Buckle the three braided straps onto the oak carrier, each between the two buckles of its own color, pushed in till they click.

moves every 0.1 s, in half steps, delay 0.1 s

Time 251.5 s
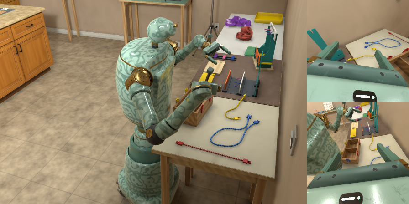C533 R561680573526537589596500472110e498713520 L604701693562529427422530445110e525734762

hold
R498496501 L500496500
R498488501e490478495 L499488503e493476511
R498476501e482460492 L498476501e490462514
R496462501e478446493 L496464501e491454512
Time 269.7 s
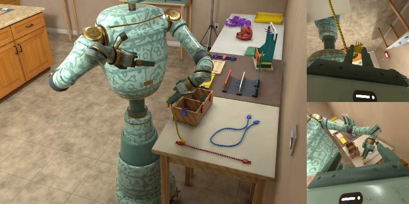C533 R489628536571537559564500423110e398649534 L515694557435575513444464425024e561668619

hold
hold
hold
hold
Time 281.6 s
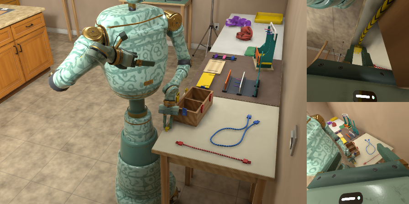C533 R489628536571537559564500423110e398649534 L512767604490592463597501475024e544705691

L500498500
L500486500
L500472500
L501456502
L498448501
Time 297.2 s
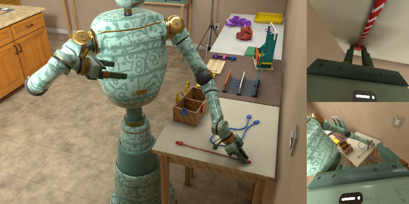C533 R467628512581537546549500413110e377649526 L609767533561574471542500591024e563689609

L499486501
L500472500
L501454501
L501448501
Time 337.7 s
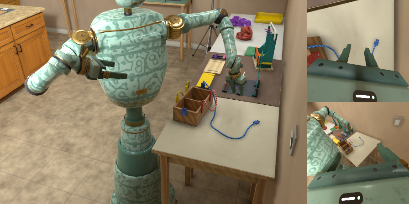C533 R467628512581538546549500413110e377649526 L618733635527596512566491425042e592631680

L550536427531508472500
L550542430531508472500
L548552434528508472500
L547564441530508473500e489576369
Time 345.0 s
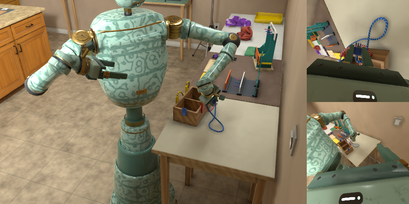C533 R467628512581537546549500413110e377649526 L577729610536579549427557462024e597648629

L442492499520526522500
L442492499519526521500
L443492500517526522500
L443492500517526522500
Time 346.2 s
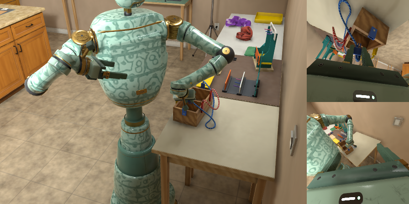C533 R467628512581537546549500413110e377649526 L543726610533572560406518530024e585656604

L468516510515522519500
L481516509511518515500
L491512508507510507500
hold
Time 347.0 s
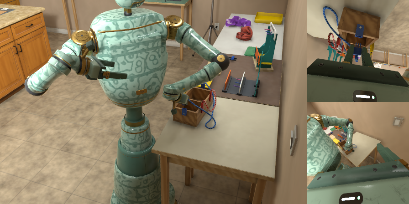C533 R467628512581537546549500413110e377649526 L536729612534569563412500548024e579663601

hold
hold
hold
hold
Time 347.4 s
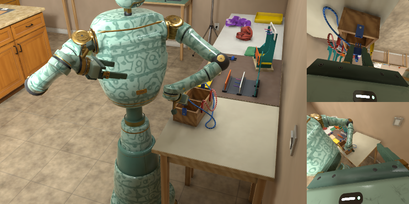C533 R467628512581537546549500413110e377649526 L536729612534569563412500548024e579663601

L504512502
L508524503500500503500
L507524505
L503516503
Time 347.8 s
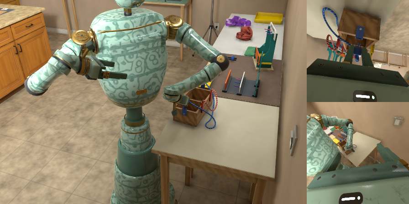C533 R467628512581537546549500413110e377649526 L537732613534569564412499548024e580665602

L501508501
hold
hold
hold
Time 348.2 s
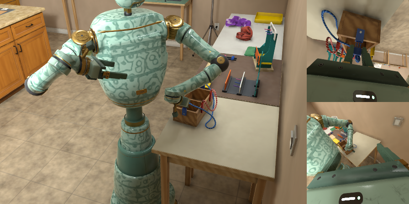C533 R467628512581537546549500413110e377649526 L537734613534570563412499548024e580666604

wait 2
L499504501
L499508501
L499508501
L500508500
L500510500
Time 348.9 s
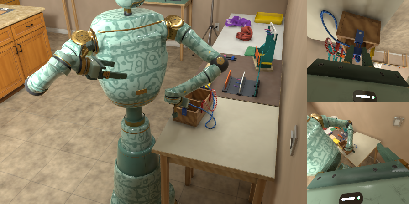C533 R467628512581537546549500413110e377649526 L537735613534570564412499548024e579667604

L500508500
hold
L501502501500500500500
hold
hold
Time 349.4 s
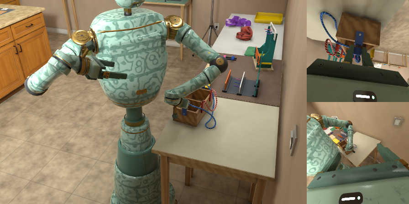C533 R467628512581537546549500413110e377649526 L537737613534569564412499548024e579668604

L501508501
L501514501e495516510
L501518501
L500516500
L501516501
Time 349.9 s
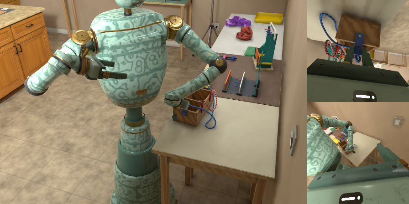C533 R467628512581537546549500413110e377649526 L537738613534569564412499548024e578670605

L501514501
hold
hold
L501502501
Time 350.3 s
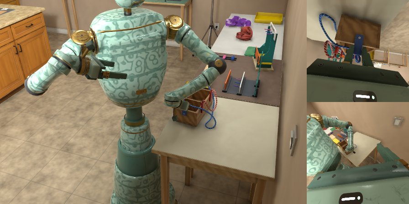C533 R466628512581537546549500413110e377649526 L537739613534568565412499548024e577671605

L501498501
L501496501
hold
hold
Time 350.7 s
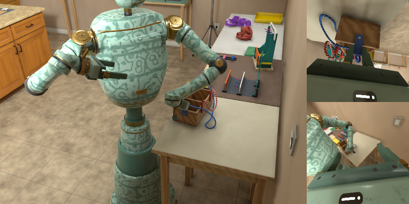C533 R467628512581537546549500413110e377649526 L537739613533570563412499548024e578671606

hold
hold
L500500500500500500500
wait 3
L500498500500500500518
hold
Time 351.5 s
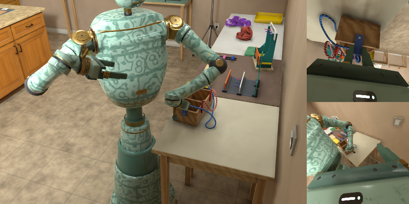C533 R467628512581537546549500413110e377649526 L537739613533570563412499548024e578670606

hold
L500500503
L496492496500500500505
L488474481
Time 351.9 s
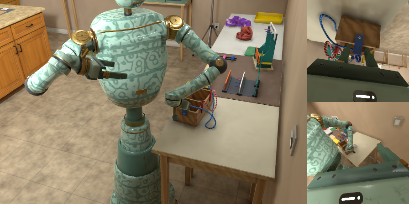C533 R467628512581537546549500413110e377649526 L537739613533570563412499548047e578670606

L482452465500500500514
L475428455
L474412451500500500509
L475402455
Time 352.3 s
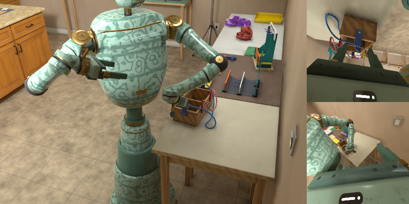C533 R467628512581537546549500413110e377649526 L533728605533570563412499548070e577664598

L478408464
L484426474
L491450484
L496476493
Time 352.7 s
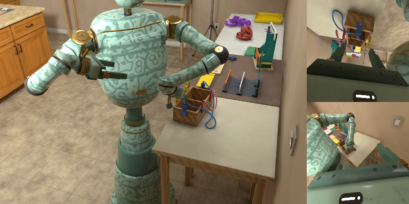C533 R467628512581537546549500413110e377649526 L529711598533570563412499548070e575648588

hold
hold
hold
hold
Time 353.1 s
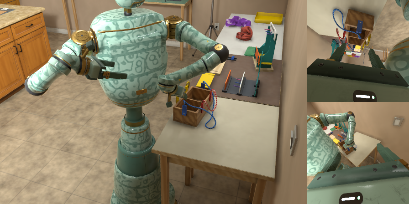C533 R467628512581537546549500413110e377649526 L529709597533570563412499548070e574646587

hold
hold
L499500501
hold
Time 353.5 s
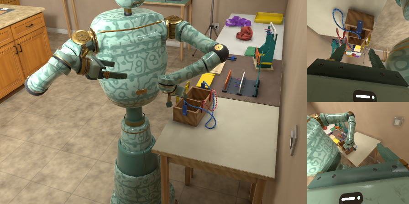C533 R467628512581537546549500413110e377649526 L529709597533570563412499548070e574646587

hold
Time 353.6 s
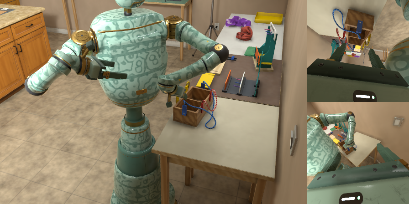C533 R467628512581537546549500413110e377649526 L529709598533570563412499548070e574646587

L500500500
done
